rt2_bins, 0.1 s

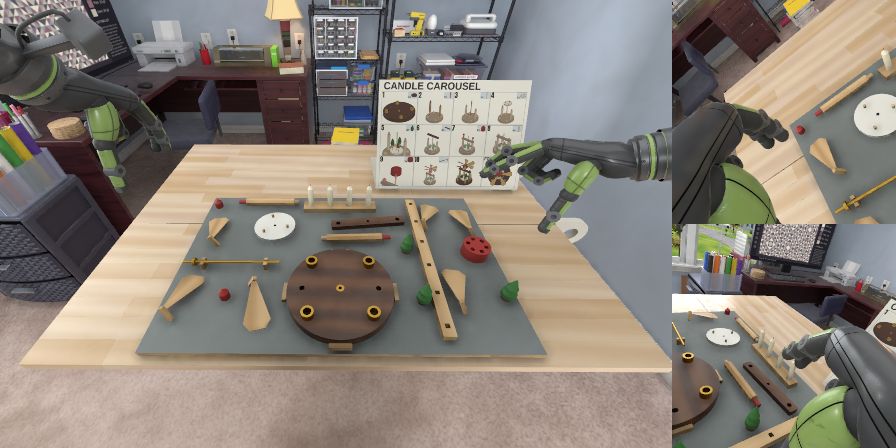R 471 -282 231, -2 55 -84, 71 59 37, 96, tips 15 -12 123, 24 105 124, 6 106 125, -10 40 66, -21 39 60. L 481 284 288, 1 -3 -100, -100 4 -1, 92, tips 15 7 124, 24 -98 125, 6 -101 125, -10 -40 66, -21 -39 60. Base. Head 0 42. Camera 107 -1 502, 74 0 -67, 0 -100 0

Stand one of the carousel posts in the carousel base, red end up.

0 128 128 128 128 128 128 0 128 128 128 128 128 128 128 128 128 128 128 128 128 128 128 127 127 125 120 125 119 72 128 127 128 128 130 128 128 131 128 128 128 128 128 128 128 128 128 128 128 128
